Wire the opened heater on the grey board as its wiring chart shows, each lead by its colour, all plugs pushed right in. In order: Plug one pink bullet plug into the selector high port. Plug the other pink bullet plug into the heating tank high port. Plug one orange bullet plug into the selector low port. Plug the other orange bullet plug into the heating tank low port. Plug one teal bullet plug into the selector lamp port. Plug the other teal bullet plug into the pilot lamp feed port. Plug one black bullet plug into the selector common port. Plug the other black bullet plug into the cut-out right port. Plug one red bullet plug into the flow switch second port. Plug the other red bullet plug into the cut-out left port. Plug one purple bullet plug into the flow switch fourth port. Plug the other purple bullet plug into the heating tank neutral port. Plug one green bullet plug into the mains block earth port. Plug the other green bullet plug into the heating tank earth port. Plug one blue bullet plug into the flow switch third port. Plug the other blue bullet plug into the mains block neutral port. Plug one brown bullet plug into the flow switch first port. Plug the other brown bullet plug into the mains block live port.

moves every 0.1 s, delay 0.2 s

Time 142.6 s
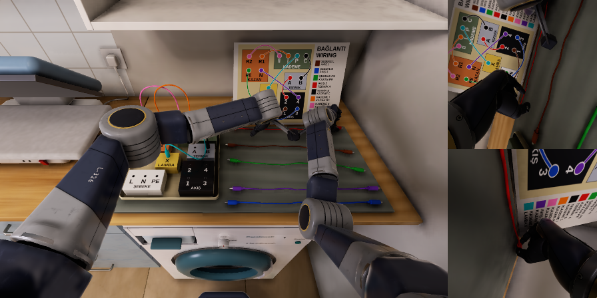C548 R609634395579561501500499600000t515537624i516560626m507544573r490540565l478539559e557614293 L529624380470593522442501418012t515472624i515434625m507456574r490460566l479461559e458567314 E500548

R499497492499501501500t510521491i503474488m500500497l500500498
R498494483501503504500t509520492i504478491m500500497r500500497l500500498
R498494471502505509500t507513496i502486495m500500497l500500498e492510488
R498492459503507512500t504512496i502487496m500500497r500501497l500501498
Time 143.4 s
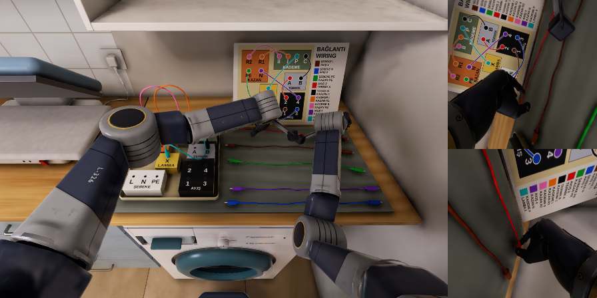C548 R608631377567574495511496599000t516537624i516559626m507544566r490541558l479541553e553621284 L529625380470593522442501418012t515472624i515434625m507456574r490460566l479461559e458567314 E500548

R499486449502509513500t503525489i505476489r499502499
R498487449502509513500
R496489449502509513500i503475489
R494493449502510513500i505476489
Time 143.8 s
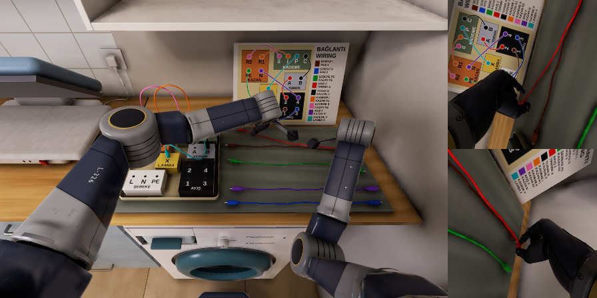C548 R607627357553584492522496597000t516537624i518559626m507545563r490542556l478542551e551627276 L529625380470593522442500418012t515472624i515434625m507456574r490460566l479461559e458567314 E500548

R494497452502509513500
R494499462502507511500
R496500473501506508500
R498500486500504505500
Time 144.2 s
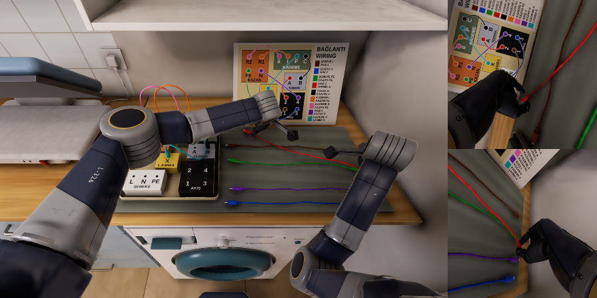C548 R604624333532594490537498593000t515538624i516559625m507545563r490543556l478542551e551630269 L529625380470593522442501418012t515472624i515434625m507456574r490460566l479461559e458567314 E500548

Rt503521492i504478491
R499499499t502513496i502485495
Rt502510497i502488496
hold
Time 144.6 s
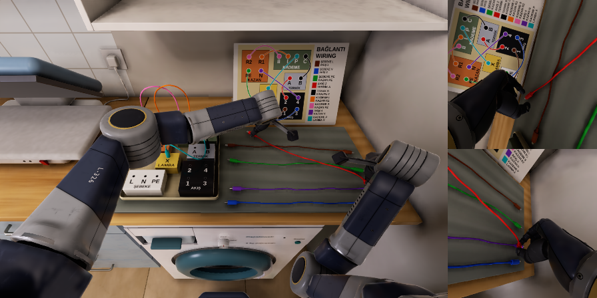C548 R603624326524597489543500590000t515538624i516559625m507545563r490543556l478542551e551631267 L529625380470593522442501418012t515472624i515434625m507456574r490460566l479461559e458567314 E500548

Rt502512496i502489496
hold
hold
L500501501502501503500
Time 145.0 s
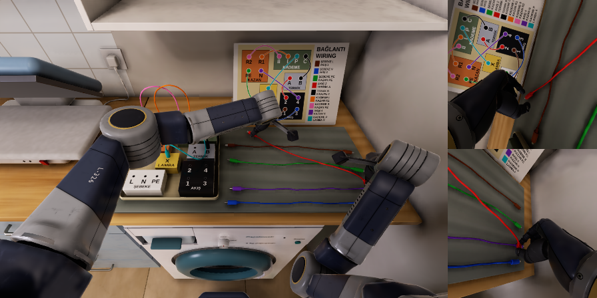C548 R603624326524597489543500590000t516537624i516559626m507545563r490543556l478542551e551631267 L529625380470593522442501418012t515472624i515434625m507456574r490460566l479461559e458567314 E500548

L500505504505503507500
L501508506507504510500
L501509507509504511500
L501509506509503512500
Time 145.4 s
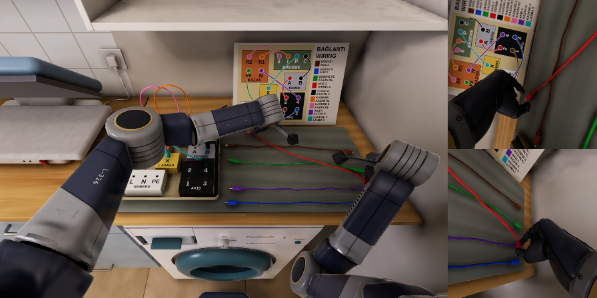C548 R603624326524597489543500590000t516537624i516559626m507545563r490543556l478542551e551631267 L529626382466590526440500420012t515472624i515434625m507456574r490460566l479461559e460567314 E500548

L501510504510502512500e522503494
L501512501510502512500
L500512499510501512500
L500511498509500511500
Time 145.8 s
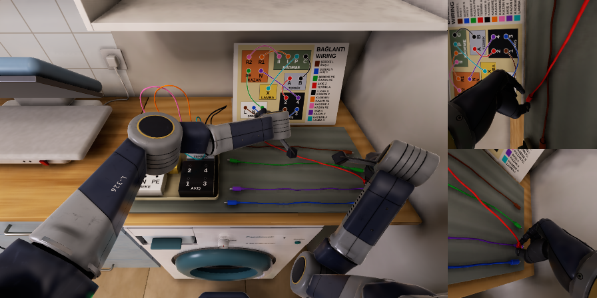C548 R603624326524597489543500590000t516537624i516559626m507545563r490543556l478542551e551631267 L529630385452578539437500422012t515472624i515434625m507456574r490460566l479461559e468569312 E500548

L500509498508500509500
L500505498505500506500
L499503498502500502500t500499500i500502500
Lt501495499i501506499m500500498r500500498l500499499
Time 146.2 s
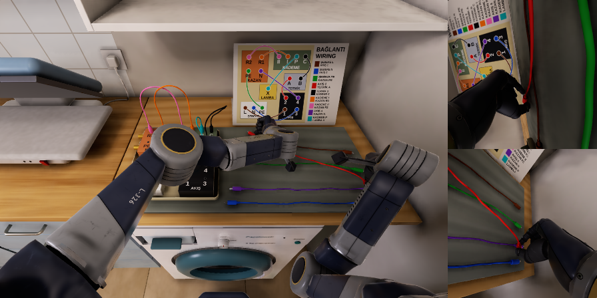C548 R603624326524597489543500590000t516537624i516559626m507545563r490543556l478542551e550631267 L529635386439562550436500423012t514472624i515435625m507456574r490460566l479461559e476573308 E500548

L498502499t501494499i501507498m500500497r500500497l501500497
hold
L498502499499500500500t501498500i501505499m500500497r500500497l501500497
L498502498t502492498i502511497m500500497
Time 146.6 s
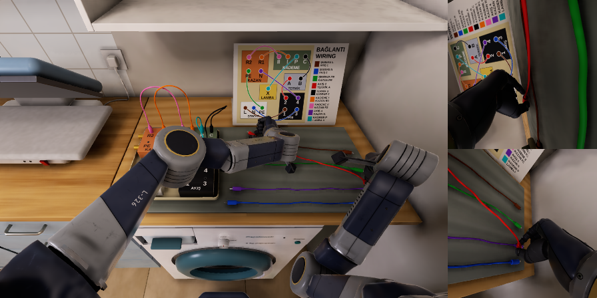C548 R603624326524597489543500590000t516537624i516559626m507545563r490543556l478542551e550631267 L530635386439561551436500423008t515469623i515436625m507456572r490460564l479461558e478574308 E500548

Lt502484495i503518494m500500497r500500497l500499498
Lt503479492i504524491m500500497r500500497l500500498
Rt501511496i502488496 Lm500500497l500500498
R495499502500499501500 L496496497498499497500m500500497r500499497l500499498
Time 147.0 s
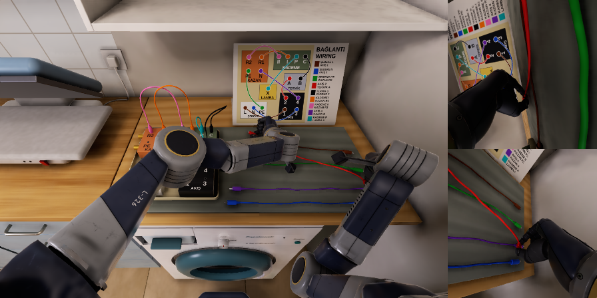C548 R603624326524597489543500590000t516537624i516559626m507545563r490543556l478542551e550631267 L529635386439560551436500423000t515463622i516440624m507456569r490460561l479460555e478574308 E500548

R491498505501499502500 L494487495497498494500i504522491m500500497l500499498
R489497506501499503500 L492478496496496491500t501486495i503517493m500500497l500499498
R490496505501499503500 L490475496495495487500t501493498i502509497r499499498
R491495506501498503500 L488475496494494484500t501494498i500508497m499499498l500499499e471484510
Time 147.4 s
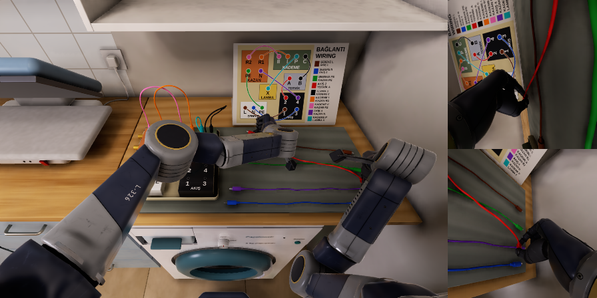C548 R601624327522597490542500591000t515537624i516559626m507545563r490543556l478542551e550631267 L528632385441564549437501422000t515463622i516442624m507456566r491459558l479460553e474572309 E500548

R490494509501498504500 L488474496494494484500r499499499e471484508
R486491514501497506500 L488474496494494484500t501490497i501510497r500498499e471487506
R482487518502496508500 L488474496494494484500t501492498i501508498e472488505
R481485522503496510500e496484526 L487474496494494484500t501490497i501510497
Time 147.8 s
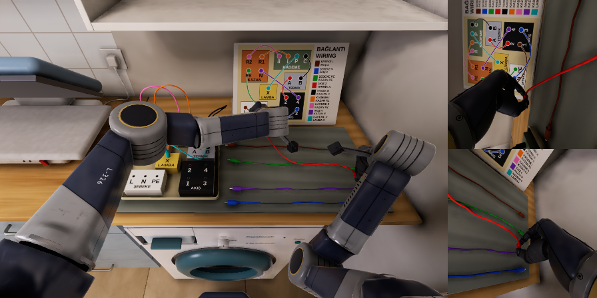C548 R596622331516598492539502592000t515537624i516559626m507545563r490543556l478542551e550629271 L524620383455581537446509416001t515465623i516442624m506455563r490459556l478459551e462564314 E500548

R480483525502495511500 L487474495494494484500t501493498i501508497
R479483527502495511500 L488473495494494484500
R480484527503495511500 L488474495494495485500
R480483527503495512500 L488474495495495485500t501491498
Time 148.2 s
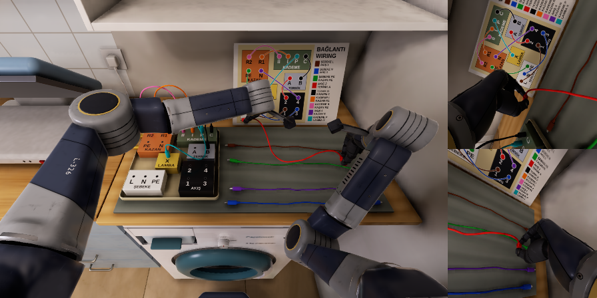C548 R587615342501600495532504595000t515537624i516559626m507545563r490543556l478542551e549623282 L520610381475593526456513411001t515464623i516442625m506455563r490457556l478458551e449559315 E500548

R479483527503495512500 L488475495495494484500
R478483526503495512500 L488475494494494484500t502491498
R478483525504495512500 L487475494494494484500e477499496
R478482523504495512500e497489507 L487476494494495484500e479499495
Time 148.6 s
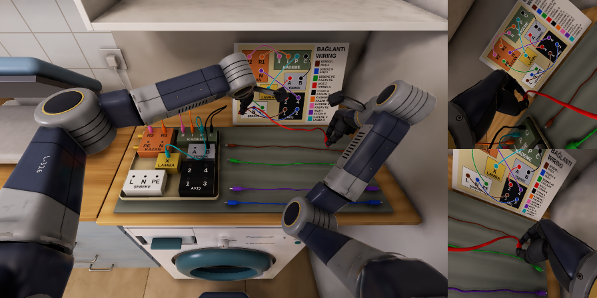C548 R579609354485599498525506597000t515537624i516559626m507545563r490543556l478542551e548614292 L516600379494598518466515407001t515464623i516442624m506455563r490457556l478458551e437558314 E500548

R478481521503494512500e495481516 L488477494494495485500e480502495
R479479518503494512500t501513495i502486495 L488478493494494485500e482505495
R479477515503495512500t501511496i502488496e495488509 L488478494494494484500e481505494
R481475510503495512500e497482512 L488480493494495484500
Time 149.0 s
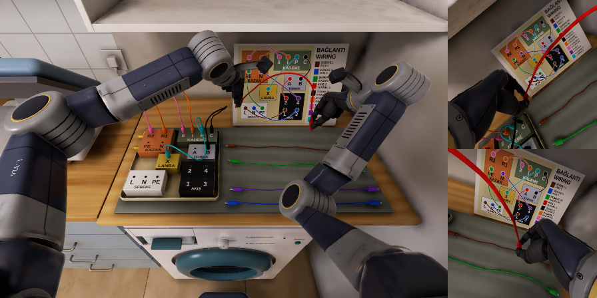C548 R567600366464593501514505599000t515537624i516559626m507545563r490543556l478542551e546606299 L511588376519598508479512403001t516464624i516441625m506455563r490457556l478458551e427559312 E500548

R482472506503494512500 L488481492494495484500
R483471503503495512500 L488481493494494484500
R485473500503496511500 L488482493494494485500
R488477499502497508500 L489484494495495486500
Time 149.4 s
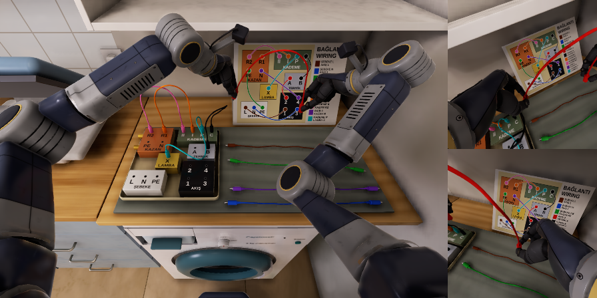C549 R558588371448585501505502600000t515537624i516559626m507545563r490543556l478542551e544597305 L507579373543590502491507401001t516464624i516441625m506455563r490457556l478458551e418561309 E500548

R491482498501498505500 L491486495496496487500
R495489499 L494491496497497492500e493505496
R499496499500499501500 L498497498499499497500e498499499
hold
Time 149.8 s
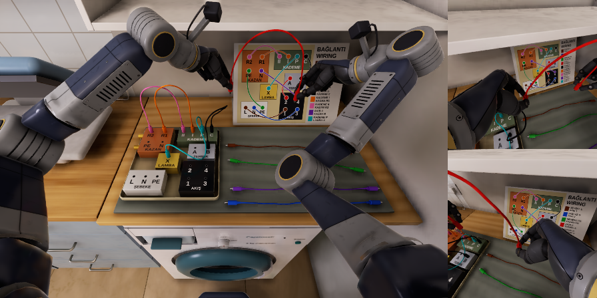C548 R553579371439579501500500600000t515537624i516559626m507545563r490543556l478542551e543591308 L503572371560580500499501400001t516464624i516441625m506455563r490457556l478458551e412566306 E500548

hold
hold
hold
hold
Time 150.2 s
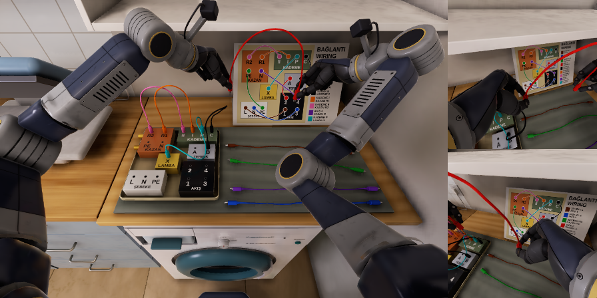C548 R553579371438579500500500600000t515537624i516559626m507545563r490543556l478542551e543590308 L503572371561579500499500400001t516464624i516441625m506455563r490457556l478458551e411566306 E500548

L501499498
hold
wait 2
R492505496500503500500t502513496i501487495 L496505498500501500500t501490496i502510497
R483512493500506499500i502486495 L491510497t501489496i502511497
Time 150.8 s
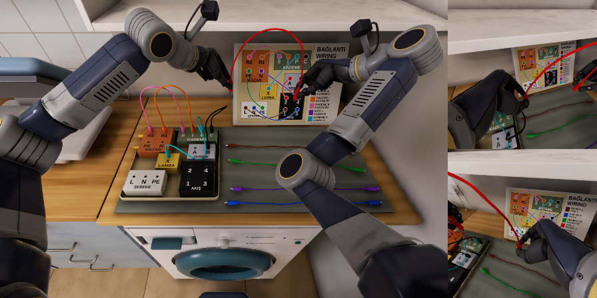C548 R553579371439579500500500600000t515537624i516559626m507545563r490543556l478542551e543590308 L503572371561579500499500400001t516464624i516441625m506455563r490457556l478458551e411566306 E500548

R472519491501509499500t502514496 L487513496500502500500t501488496
R464523489501512500500 L485515496499503500500i501512496
R459524485500514499500 L483519496499503500500
R457522481500514499500t503515494i502484494e467532459 L482522495500504501500
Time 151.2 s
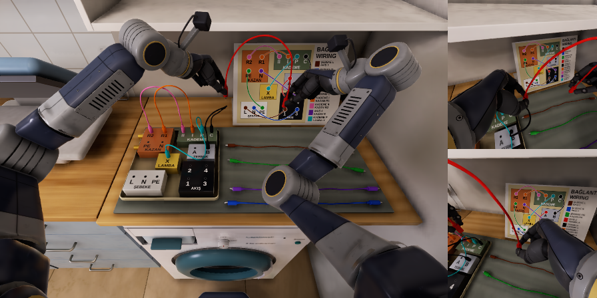C549 R546584369439579505508500600000t515537624i516559625m507545563r490543556l478542551e536598303 L500576370561579499497500400000t515464623i516441625m506455563r490457556l478458551e408569304 E500548

R457518478500514499500e471529456 L481524494500504501500
R457515476500515499500t503518493i503481493e478526454 L481525494499503500500
R457512474500515500500t503521492i504479491 L482526493499504500500
R457511472500514500500t503524490i504476489 L482526493500504501500e489516485
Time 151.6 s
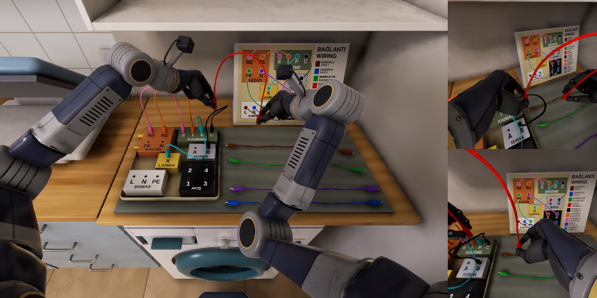C548 R527594362443580519530499595000t515537624i516559625m507545563r490543556l478542551e522612285 L492586369560580495492499400000t515463623i516441625m506455563r490457556l478458551e403577299 E500548

R457510471500513499500t504527488i500473486 L482525493500503501500
R458509471500514499500t508527487i496471484 L483525492500503501500
R458510472500514500500t514527488i503471485 L485524492500503500500
R458513473500513500500t515527487 L487523492499502500500
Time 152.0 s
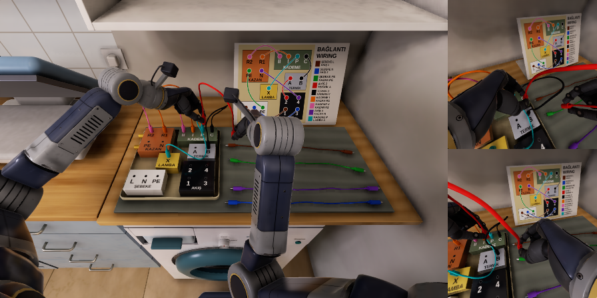C548 R506600349451580533553498585000t508540623i518558625m507545563r490543556l478542551e517622265 L483599366559580490486498401000t515463623i516441625m506455563r490457556l478458551e398585292 E500548

R458517476500513499500t516528487 L489521493499502501500
R459520480500513500500i505472486 L491518494500502501500e496508489
R464523489500511500500 L494513496
R471524497499508500500t505530485i506473486 L498508498
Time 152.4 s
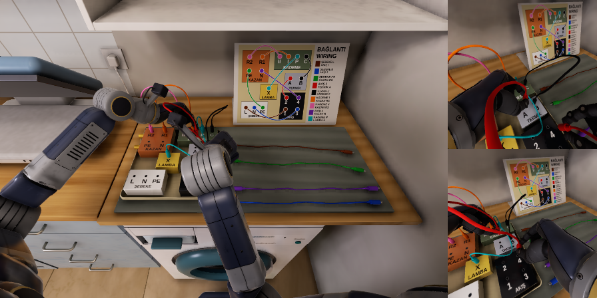C548 R487606339459581543569497572000t515537624i516558625m507545563r490543556l478542551e516625253 L477609363559580488482498402000t515463623i516441625m506455563r490457556l478458551e396593285 E500548

R483517502499505500500t497522491i504479491 L500507499
R494509506t492512496i502487495m500500499r500501499l500500499 L500507499
R499507509t491510496 L501508499
R500506510t492511496 L501508499
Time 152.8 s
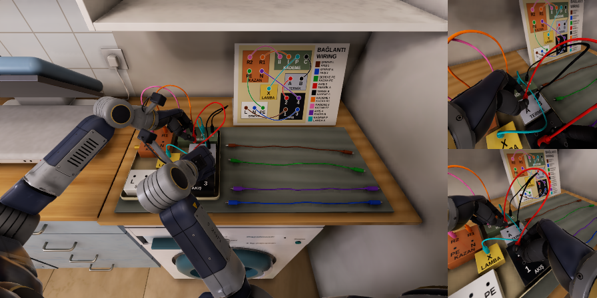C548 R476615338465581547577497564000t525539624i516558625m507545563r490543556l478542551e514624250 L475614362558580487482498402000t515463623i516441625m506455563r490457556l478458551e396595282 E500548

R500503506t496514495l501500500 L500505499
R501501501m500500501
L501499499
Li502513496
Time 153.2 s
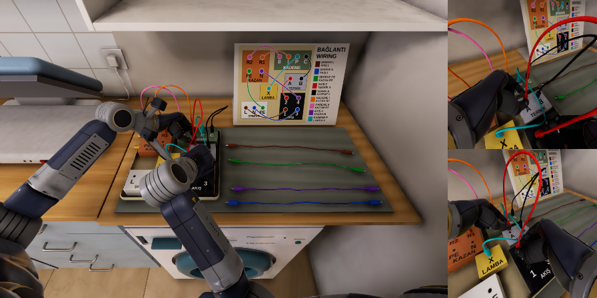C548 R475618342464581546577497564000t517537624i516558625m507545562r490544555l478542550e514624251 L475617362558580487482498402000t515463623i516441625m506455563r490457556l478458551e396597281 E500548

hold
hold
R501499500 L502499500
R502499500
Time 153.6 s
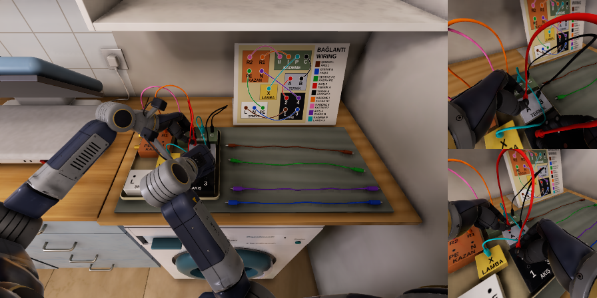C548 R475618342464581546577497564000t517537624i516558625m507545563r490544555l478542550e514624251 L475617362558580487482498402000t515464623i516441625m506455563r490457556l478458551e396597281 E500548

hold
hold
hold
R501499499499500498500t499513496i502487496r500500501 L501501498502500499500t502490497i502511496
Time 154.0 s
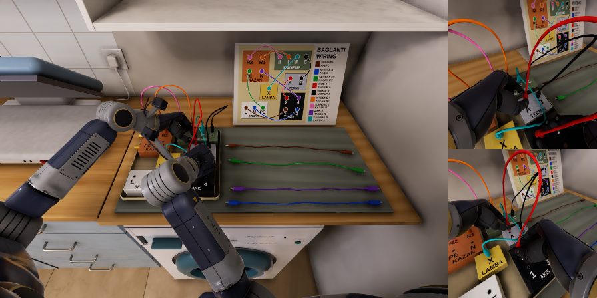C548 R476618342464581546577497564000t517537624i516558625m507545563r490544555l478542550e514624251 L475616363558580488482498402000t515464623i516441625m506455563r490457556l478458551e396597282 E500548

R501499499498500496500t499512496i502489496 L501502497504500498500t501492498i501509497
R500499499497501496500t500511497i502489497
R500500499497501496500t500510497i502490497 Lt501492498i501507498
R501501499 Lt501493498
